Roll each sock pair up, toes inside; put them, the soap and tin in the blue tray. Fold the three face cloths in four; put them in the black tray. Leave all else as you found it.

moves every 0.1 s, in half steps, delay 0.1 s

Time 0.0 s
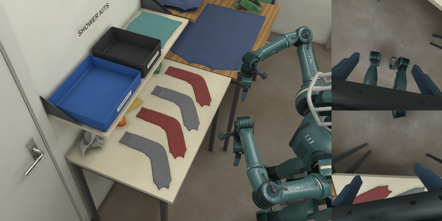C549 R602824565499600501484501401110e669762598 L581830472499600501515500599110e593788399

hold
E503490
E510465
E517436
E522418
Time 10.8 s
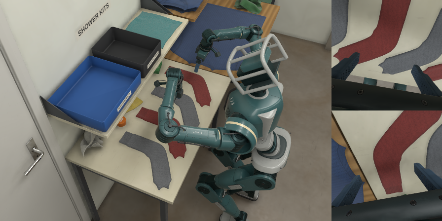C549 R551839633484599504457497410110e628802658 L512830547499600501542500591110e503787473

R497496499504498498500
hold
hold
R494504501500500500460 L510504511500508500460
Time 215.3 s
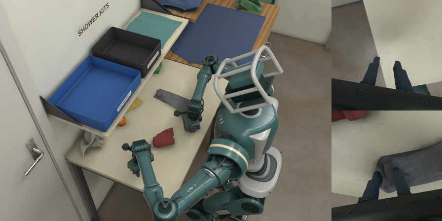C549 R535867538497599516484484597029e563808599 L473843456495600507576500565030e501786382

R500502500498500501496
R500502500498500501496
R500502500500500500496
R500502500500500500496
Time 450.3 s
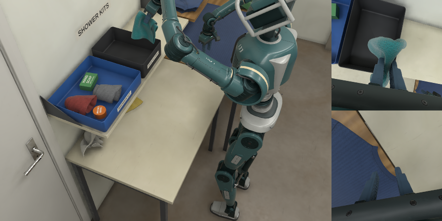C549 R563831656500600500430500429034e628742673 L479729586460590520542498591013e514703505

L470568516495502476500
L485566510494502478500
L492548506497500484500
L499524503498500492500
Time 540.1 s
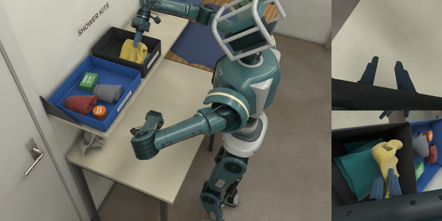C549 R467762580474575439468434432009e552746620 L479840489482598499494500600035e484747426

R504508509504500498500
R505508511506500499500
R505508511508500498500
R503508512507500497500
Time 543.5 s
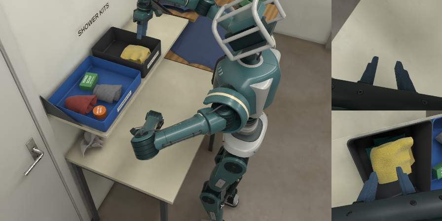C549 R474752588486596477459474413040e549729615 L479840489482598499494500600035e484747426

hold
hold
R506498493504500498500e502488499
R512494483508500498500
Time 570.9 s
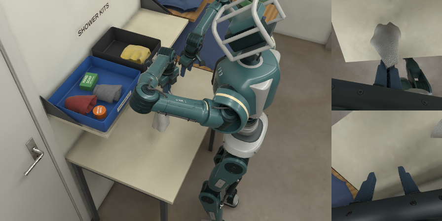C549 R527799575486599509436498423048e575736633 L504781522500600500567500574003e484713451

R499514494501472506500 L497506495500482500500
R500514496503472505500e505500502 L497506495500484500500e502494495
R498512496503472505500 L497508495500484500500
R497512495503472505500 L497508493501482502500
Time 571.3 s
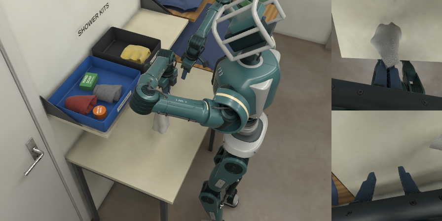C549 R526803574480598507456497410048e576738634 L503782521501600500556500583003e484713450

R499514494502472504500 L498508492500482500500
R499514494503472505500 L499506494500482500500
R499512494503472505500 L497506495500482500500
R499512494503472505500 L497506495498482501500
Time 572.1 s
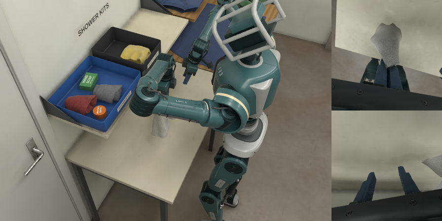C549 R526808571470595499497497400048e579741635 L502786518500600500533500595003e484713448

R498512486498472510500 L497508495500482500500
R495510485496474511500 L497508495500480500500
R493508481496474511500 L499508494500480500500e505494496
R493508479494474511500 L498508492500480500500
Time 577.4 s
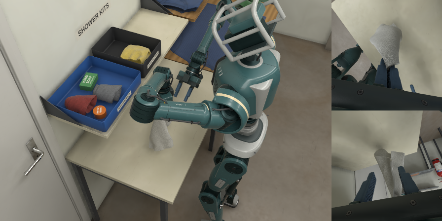C549 R519817546458567439582500443048e580747636 L499796511500600500461500592003e485715442

R491510480
R485518467500502500500
R480520461
R480522456500502500500
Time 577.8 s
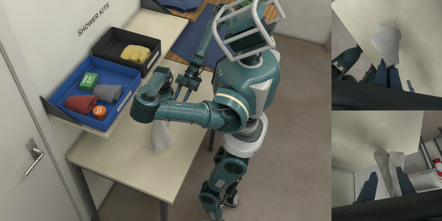C549 R516820541457567439582500442040e577752634 L499796511500600500461500592003e485715442

R478524457
R479526459
R478528462
R477532464500502500500
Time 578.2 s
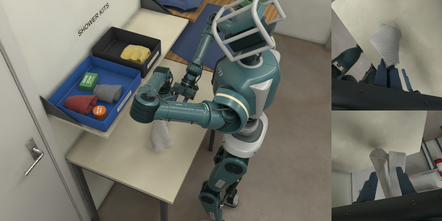C549 R512824533457567439581500442040e569762629 L499796511500600500461500592003e485715442

R478534466
R481528474
R487520482
R494510492
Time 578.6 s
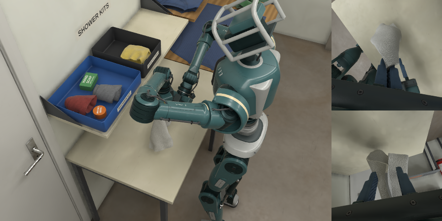C549 R508831526456567440581500441040e563770623 L499796511500600500461500592003e485715442

hold
hold
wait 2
R500500500500500500496
hold
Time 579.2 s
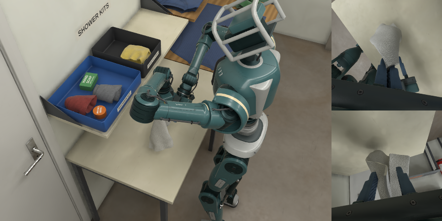C549 R507832525456567440581500441040e562771622 L499796511500600500461500592003e485715442

R500500500500500500496
hold
R500500500500500500496
hold
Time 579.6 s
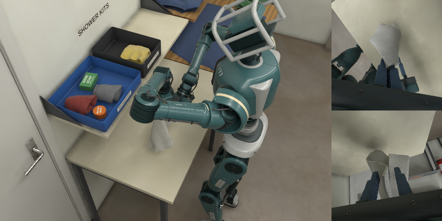C549 R507832525456567440581500441032e562771622 L499796511500600500461500592003e485715442

R500500500500500500496
hold
R500500500500500500496
hold
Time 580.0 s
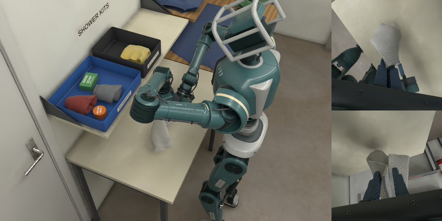C549 R507832525456567440581500441021e562771622 L499796511500600500461500592003e485715442

R500500500500500500496
hold
R500500500500500500496
hold
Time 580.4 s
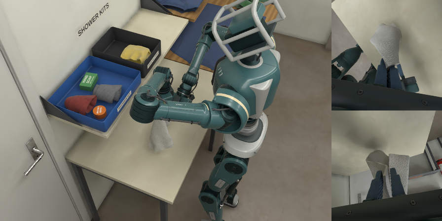C549 R507832525456567440581500441016e562771622 L499796511500600500461500592003e485715442

R500500500500500500497
hold
R500500500500500500497
hold
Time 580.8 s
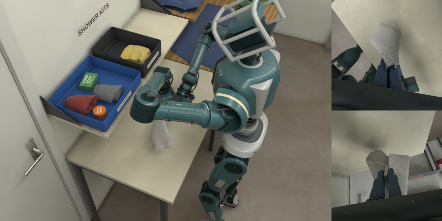C549 R507832525456567440581500441005e562771622 L499796511500600500461500592003e485715442

hold
hold
R500500500500500500497
hold
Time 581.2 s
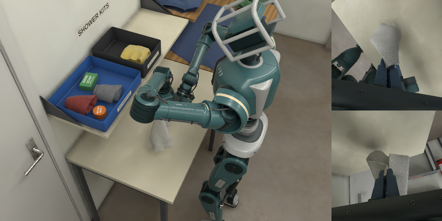C549 R507832525456567440581500441003e562771622 L499796511500600500461500592003e485715442

hold
R500500500500500500505
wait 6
R504496505504500498500 L500500500500506500500
R508490512506502495500 L503500501499514498500
R512484521508504494500 L506498504499522498500
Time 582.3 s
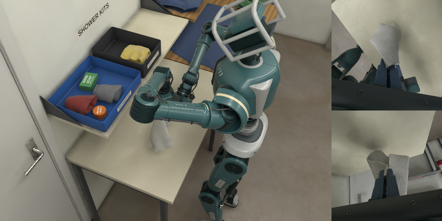C549 R507832525457568440581500441003e562771622 L499796511500600500462500593003e485715442

R516482526509506491500 L507498506499530498500e498496505
R517480527513506490500 L507498506499532498500
R517480527513506490500 L506500504501532497500
R517480527513506490500 L506500504501534497500
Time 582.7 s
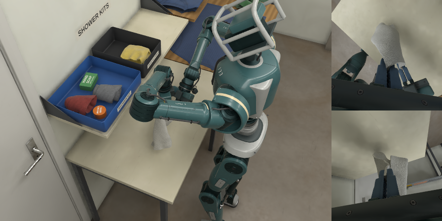C549 R511827531459575448578500438003e563765624 L501796512502600499484501599003e484715443

R517480527511506490500 L507500506501534497500
R517478527511504490500 L509498505499534498500
R517480527513504490500 L508498503499532498500
R516480526513506490500 L506498504501532497500
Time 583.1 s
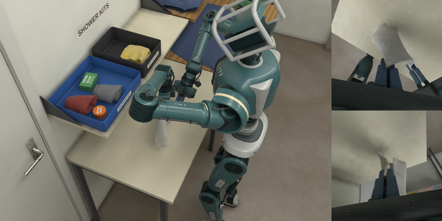C549 R514823537463582456576500435003e564758627 L502796513503600499509501600003e483717444

R516478526513506490500e498462505 L507500506501534497500e499500507
R517478527511506490500e500462504 L509500505499534498500e499498512
R519478526512506488500 L509500505498534496500e497502512
R519478526512508488500 L508500503498532496500e496504511
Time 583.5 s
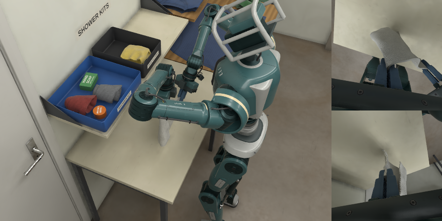C549 R518818543467588465572500431003e564750628 L504796514504600498533501594003e483717446

R516476526512508488500 L508500503498532496500
R518476525512508488500 L508500503498532496500
R518476525512506488500 L511500504498534496500
R518476525511506486500 L511500504496534497500
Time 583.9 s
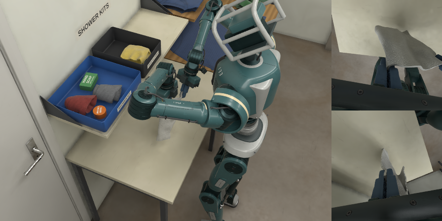C549 R522813548473593475569500427003e564743629 L505796514506600495555501584003e482718448

R518474525511508486500 L511500504496532497500
R518474525511508486500 L511502504496532497500
R518476525511508486500 L510502502496532497500
R517474523512508488500 L510500502496532497500e500500520
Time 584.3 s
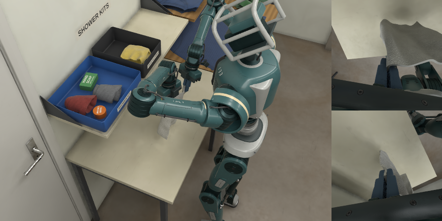C549 R526807553482597484564499423003e565737629 L508796515506599491573502568003e481720452

R517474523512508488500 L511500504496534497500e499498518
R518474525511508486500 L509500505496534497500e499498518
R518474525511508486500 L510500502496532495500e499502518
R518474525511508486500 L510500502496532495500e499502516
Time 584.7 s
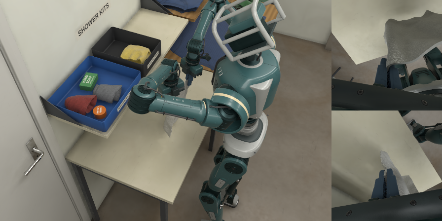C549 R530802558490599492560500420003e566732629 L510796516506599487588502548003e481720456

R517474523511508486500 L510502502498532496500e500504520
R513478518508506489500 L508502503499526498500
R510486513506504493500 L505500502497518499500
R506494508 L503500501497510499500
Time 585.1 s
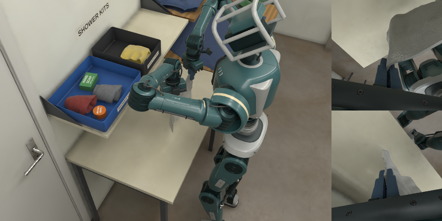C549 R533797562498600499556500417003e567727628 L512796516505599484595500531003e481720459

R502498504502502499500
hold
hold
hold
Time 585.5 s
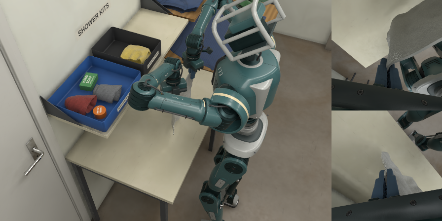C549 R533796563500600500555501416003e568727629 L512796517504598483596500526003e481720460

hold
hold
hold
hold
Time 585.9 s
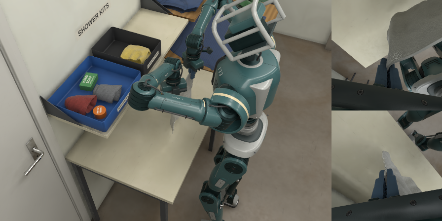C549 R533796563500600500555501416003e568727628 L512796517504598483596500526003e481720460

hold
hold
hold
hold
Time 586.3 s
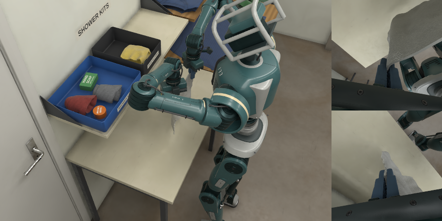C549 R533796563500600500555501416003e568727628 L512796517504598483596500526003e481720460

hold
hold
hold
hold
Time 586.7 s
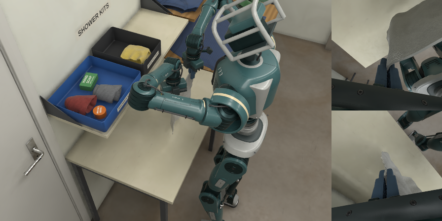C549 R533796563500600500555501416003e568727628 L512796517504598483596500527003e481720460

hold
hold
hold
hold
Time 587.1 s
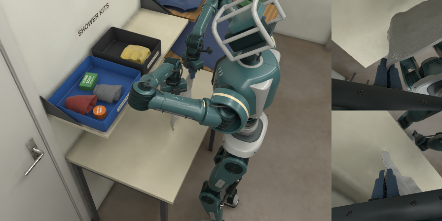C549 R533796563500600500555501416003e568727628 L512796517504598483596500527003e481720460

hold
hold
hold
hold
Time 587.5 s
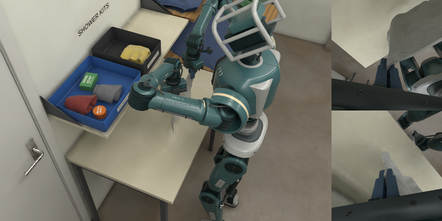C549 R533796563500600500555501416003e568727628 L512796517504598483596500526003e481720460

R502506499 L502510499
R505514497 L504522498
R507522497 L505534497503500501500
R509526496501500502500 L505542497504500503500
R511528495502500504500 L505548497
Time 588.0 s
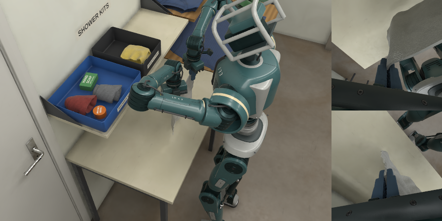C549 R534798563500600500555501416003e567728629 L512799516504598483596500527003e480723461

R511530495 L505550497502502504500
R504534498502500504500 L500550500503502505500e496520515
R495534503503500505500 L493548503503500505500e498514514
R484536508503502505500 L482544508505500506500e499518512
